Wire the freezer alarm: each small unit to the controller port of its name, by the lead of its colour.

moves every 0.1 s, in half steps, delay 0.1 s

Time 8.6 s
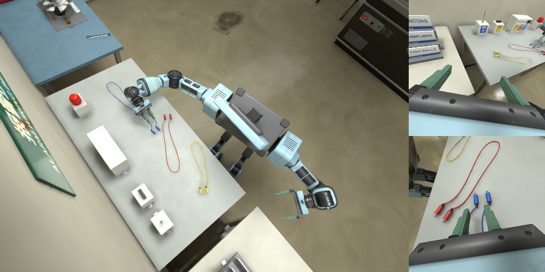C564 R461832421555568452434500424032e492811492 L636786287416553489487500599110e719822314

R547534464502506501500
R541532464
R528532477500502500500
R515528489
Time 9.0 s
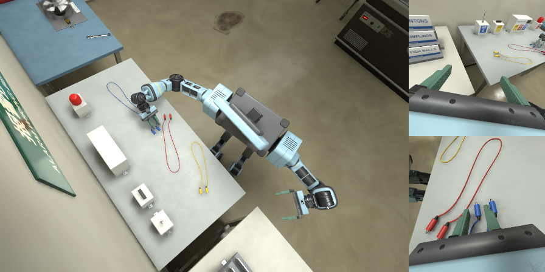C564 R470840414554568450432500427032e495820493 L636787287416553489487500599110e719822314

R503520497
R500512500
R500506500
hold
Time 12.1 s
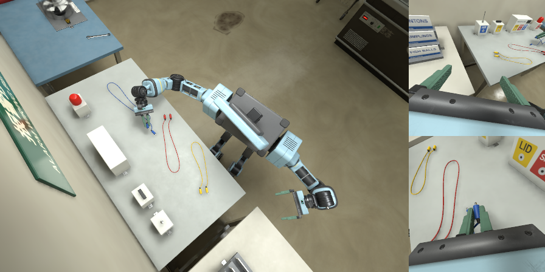C564 R452826408520568430404500473013e495819493 L636786287416553489487500599110e719822314

R457494489500538500500
R457496489500538500500
R455496491500538500500
R455498491499538502500
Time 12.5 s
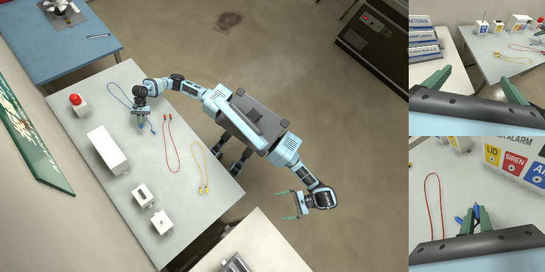C564 R443825405499569427400500501013e495818494 L636786287416553489487500599110e719822314

R457498492500538503500
R457500492500538500500
R457502492500538500500
R455504491500538500500
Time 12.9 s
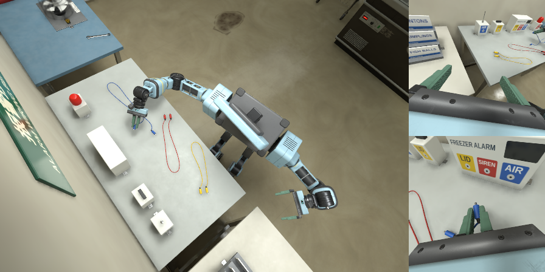C564 R434824404479569430404500529013e494815494 L636786287416553489487500599110e719822314

R455506491500538500500
R454508489500538500500
R452512485500538500500
R452516482500538500500
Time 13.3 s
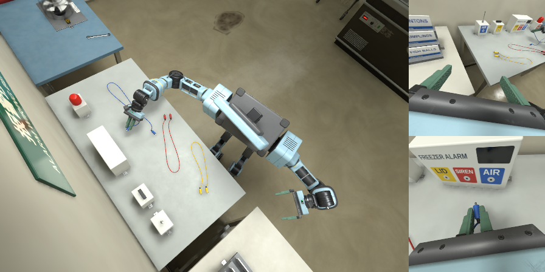C564 R424826401460569439416500555013e491806492 L636786287416553489487500599110e719822314

R453520481500536500500
R456520481500530500500
R463518481500522500500
R478514486500514500500
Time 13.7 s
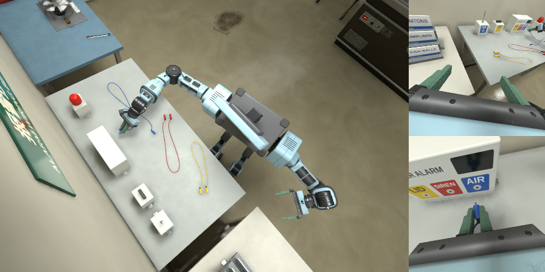C564 R413831396446569452433500574013e488788486 L636786287416553489487500599110e719822314

R490508494
R498502499
hold
hold
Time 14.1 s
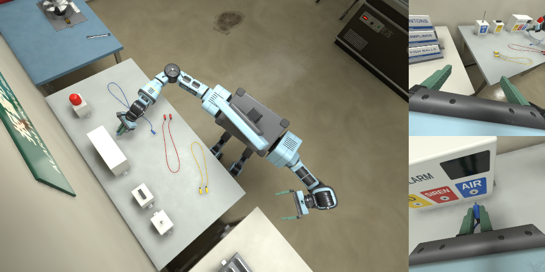C564 R412832396445569453435500576013e487785484 L636786287416553489487500599110e719822314

hold
R489502491500502500500
R479504485
R477502483
R482500484
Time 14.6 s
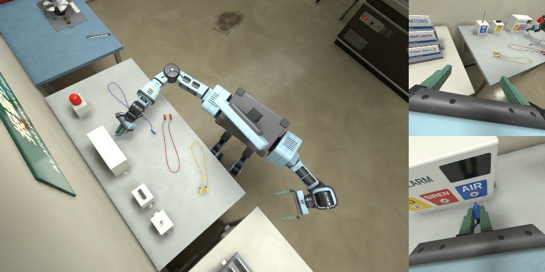C564 R409832393445569454436500577013e486781479 L636787287416553489487500599110e719822314

R486498488
R488500490
R488500490500502500500
R488500490
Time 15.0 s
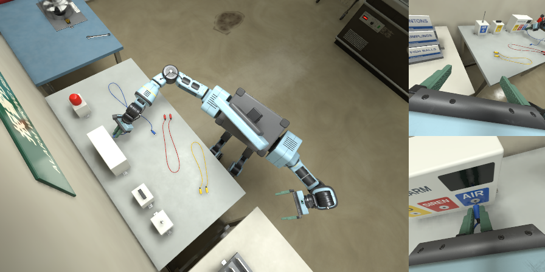C564 R406832390445569454436500577013e484778474 L636786287416553489487500599110e719822314

R488500490
R486500488
R484502488
R482502487
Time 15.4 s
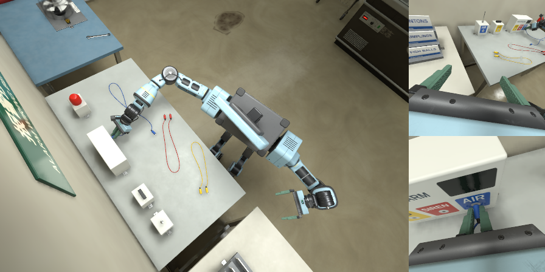C564 R404832389445570454436500577013e484777471 L636786287416553489487500599110e719822314

R485502490
R487502491
R493500496
R499498502
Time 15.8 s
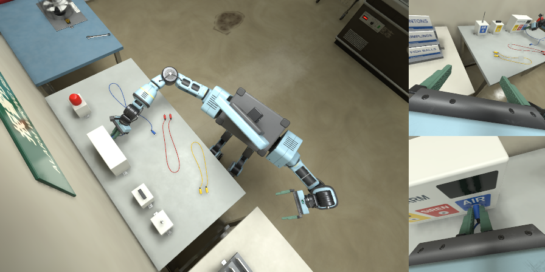C564 R404833389445570455436500577013e484776471 L636786287416553489487500599110e719822314

R502498501
hold
R500498500
hold
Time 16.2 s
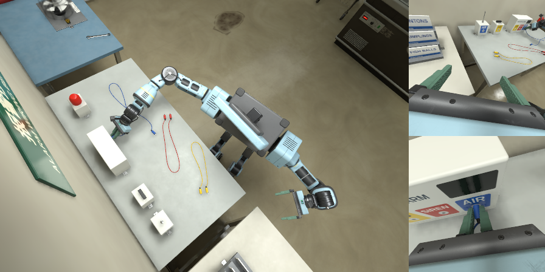C564 R404833389444570454437500577013e484777471 L636786287416553489487500599110e719822314

R500498500499500502519
hold
hold
hold
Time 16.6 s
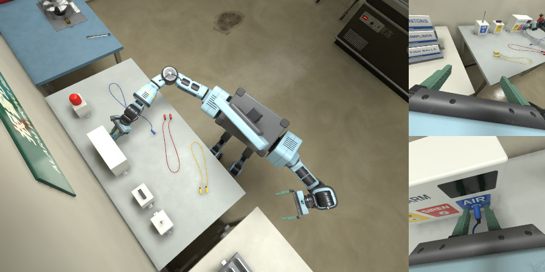C564 R404832389444569454437500577032e484777472 L636786287416553489487500599110e719822314

R503498503
R512478510500498500500
R527456521501496498500
R549442532500490500500
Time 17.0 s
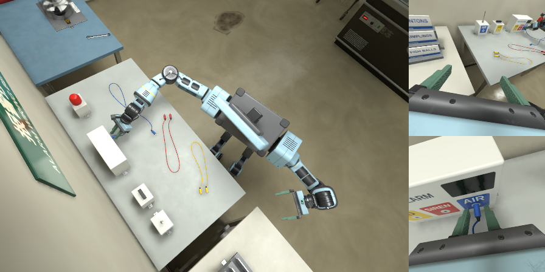C564 R407828391445569453435500576032e485778477 L635787287416553489487500599110e719822314

R569442536500484500500
R588456518500480500500
R603470491500478500500
R609480475500478500500
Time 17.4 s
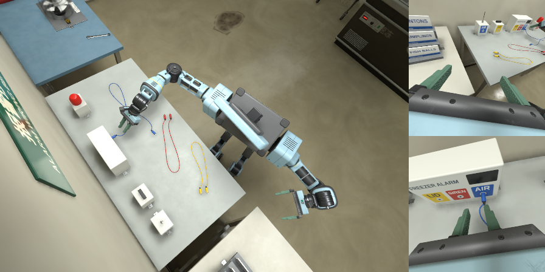C564 R425817395451568446426500567032e490795490 L636786287416553489487500599110e719822314

R608482469500478500500e505552510
R608484466500480500500e505526507
R609488465500480500500e503510505
R608488461497480500500
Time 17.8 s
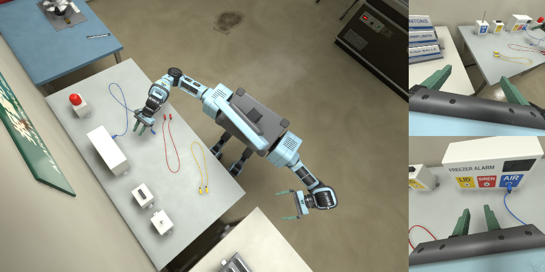C564 R448813388459568439417499555032e491803491 L636786287416553489487500599110e719821314

R607490458497480500500
R606492457500480500500
R606494454500480500500
R604498450497480500500
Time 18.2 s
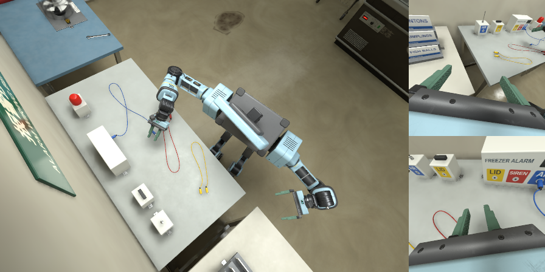C564 R471812379468567433410499543032e490794490 L635787287416553489487500599110e719822315

R601502447497480500500
R598506444498478499500
R599508440498478499500
R597512436497478500500
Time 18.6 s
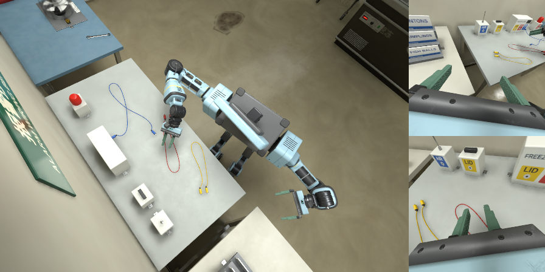C564 R492813367478566428404499529032e490773483 L635786287416553489487500599110e719821314

R593514432497478500500
R590520430497478500500
R587524427497478500500
R585526426497476500500
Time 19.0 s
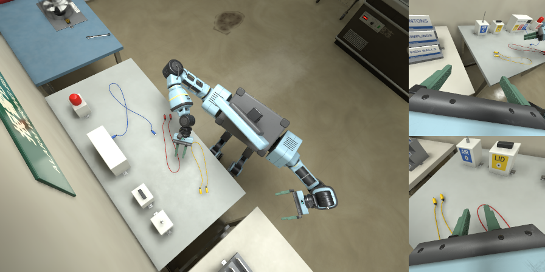C564 R511817353489565425401499514032e489757462 L636786287416553489487500599110e719821314

R582528423497476500500
R581530422498476499500
R579534423498476499500e490522389
R571536427496474499500e483552401
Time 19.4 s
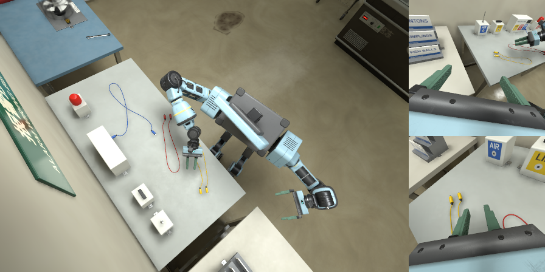C564 R529824337503565424400499496032e488757438 L636787287416553489487500599110e719821314

R557538433496476499500e478570418
R541534446497478500500e483568437
R527528460497482500500e488554458
R511516478498490499500e493532481
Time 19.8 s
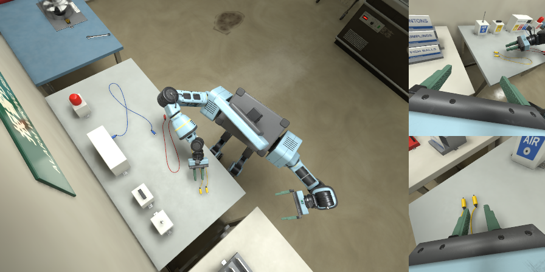C564 R539831326515563424402499480032e485769424 L635787287416553489487500599110e719821314

Re497514495
hold
hold
R505514478e498526477
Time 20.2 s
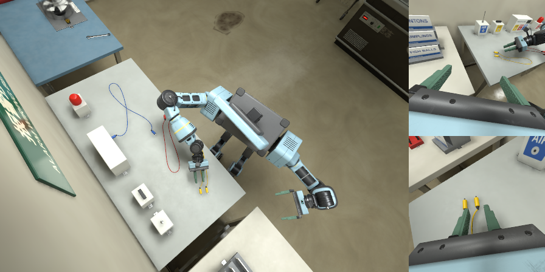C564 R539832325516563424402500479032e484771423 L636787287416553489487500599110e719822315

R511528457e498554456
R513536448500502500500e499566449
R511532454e501560456
R506528468e502552470
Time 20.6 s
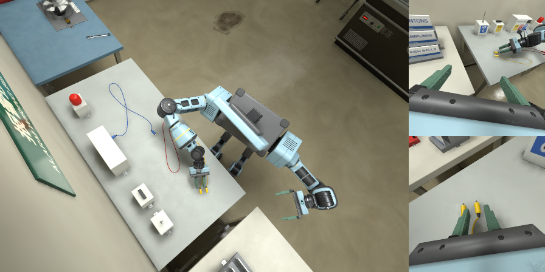C564 R542838315516563424402500480032e484782414 L636786287416553489487500599110e719821314

R502528486e498546487
R501520496
R498508499
R500508500
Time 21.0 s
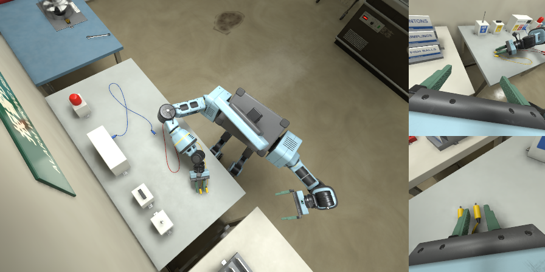C564 R542842313516563424402500480032e484789412 L636786287416553489487500599110e719822314

hold
hold
R500500500499500502468
hold
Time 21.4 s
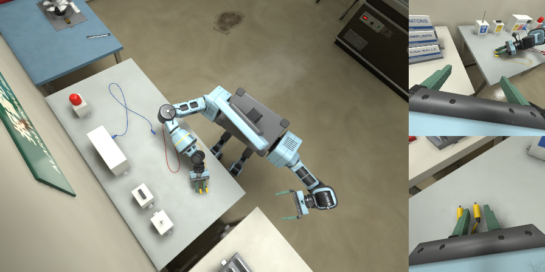C564 R542843313515563424402500480027e484789412 L636786287416553489487500599110e719822314

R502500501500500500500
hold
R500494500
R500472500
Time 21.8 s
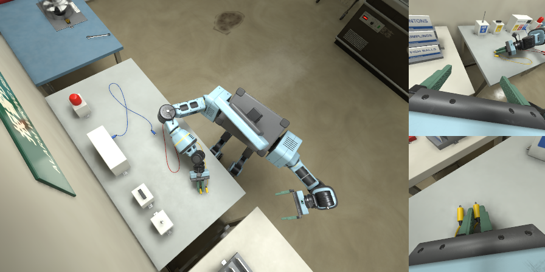C564 R542842313515563424402500480014e484789412 L636787287416553489487500599110e719822314

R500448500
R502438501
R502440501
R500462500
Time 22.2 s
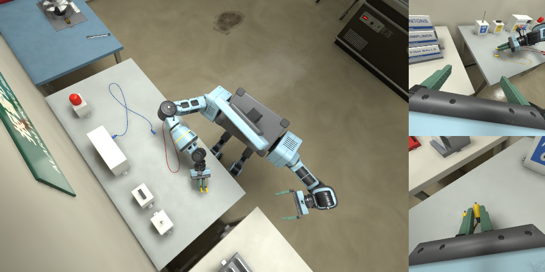C564 R542829313515563424402499480015e485780413 L636786287416553489487500599110e719822314

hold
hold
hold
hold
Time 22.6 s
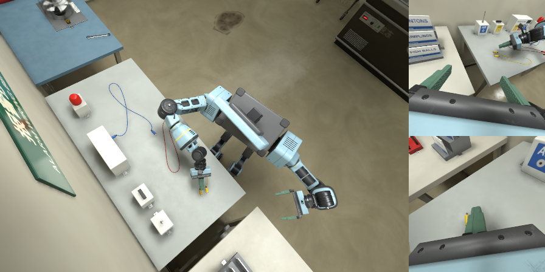C564 R542829313515563424402500480000e485779414 L636786287416553489487500599110e719822314

hold
R495504515500498500532
R491508529500496500500
R489508538500496500500
R489510541500496500500
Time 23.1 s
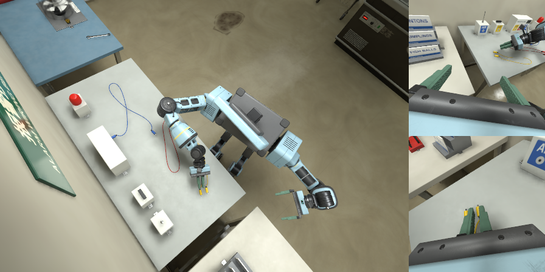C564 R540830318517563424402500478026e483780419 L635786287416553489487500599110e719822314

R490510533500496500500
R493506523
R497502510501498498500
hold
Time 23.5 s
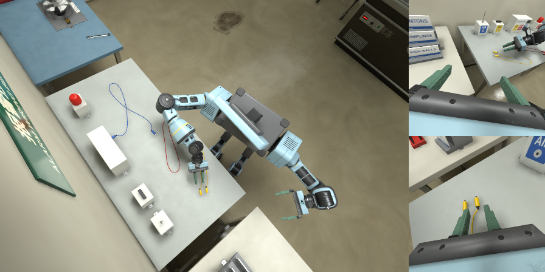C564 R539831324519563425403500476032e481780424 L636786287416553489487500599110e719822314

hold
R500500500
R503502497
R505516478
R511530457499502502500
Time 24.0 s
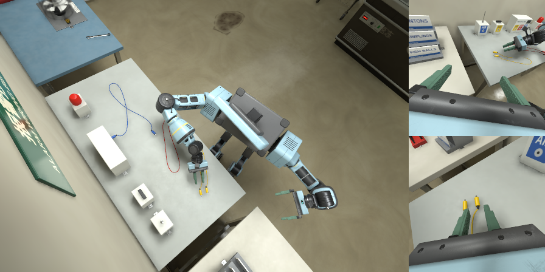C564 R539832323519563425403500476032e482781422 L636786287416553489487500599110e719822314

R514536446
R513532451
R508528470e506534471
R503528487e499542489
